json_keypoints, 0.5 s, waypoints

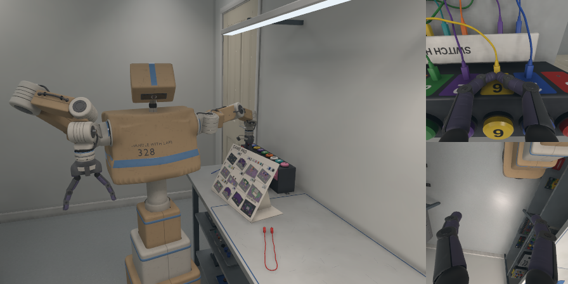R 338 -322 269, 0 0 -100, 0 100 0, 126, tips 0 -74 146, 0 74 147. L -261 720 111, 0 -1 -100, -98 17 0, 0, tips 0 5 142, 0 -8 144. Base. Camera 1306 -363 699, -86 44 -25, 46 89 0
{"right": {"points": [338.0, -321.9, 389.2, 337.7, -394.7, 269.0, 337.8, -248.6, 269.3], "thumb": [0.0, -74.4, 146.1], "index": [0.0, 73.7, 146.7]}, "left": {"points": [-261.3, 721.2, 231.3, -271.2, 721.9, 111.2, -251.5, 718.4, 111.3], "thumb": [0.0, 5.4, 142.2], "index": [0.0, -8.0, 144.3]}, "base": [0.0, 0.0, 0.000]}

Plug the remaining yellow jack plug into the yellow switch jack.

{"right": {"points": [337.5, -318.5, 390.2, 337.2, -391.6, 270.3, 337.3, -245.5, 270.2], "index": [0.0, 73.6, 146.8]}, "left": {"points": [-254.9, 717.8, 238.8, -270.8, 719.1, 118.4, -234.7, 712.0, 119.2], "thumb": [0.0, 18.7, 146.2], "index": [0.0, -18.0, 146.3]}, "base": [0.0, 0.1, 0.000]}
